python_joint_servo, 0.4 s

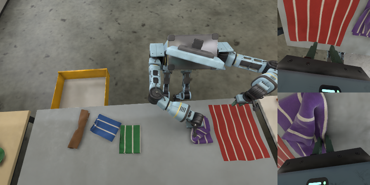R joints 128 8 -98 73 99 -78 62, 573 19 815, 0 11 -99, 4 -99 -11, 13. L joints 143 65 -89 115 107 -101 53, 445 313 952, -1 -5 -100, 0 -100 5, 42. Torso joints 296. Base. Camera 863 -330 2000, -45 -5 -89, -1 100 -5
right.servo_j([2.238, 0.138, -1.712, 1.278, 1.727, -1.364, 1.081])
right.gripper.move(0.013)
left.servo_j([2.491, 1.132, -1.552, 2.011, 1.871, -1.761, 0.919])
left.gripper.move(0.042)
torso.move(0.296)
base.move(0.000, 0.000, 0.000)

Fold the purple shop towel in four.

right.servo_j([2.227, 0.138, -1.703, 1.277, 1.728, -1.351, 1.079])
right.gripper.move(0.005)
left.servo_j([2.491, 1.131, -1.552, 2.010, 1.871, -1.761, 0.918])
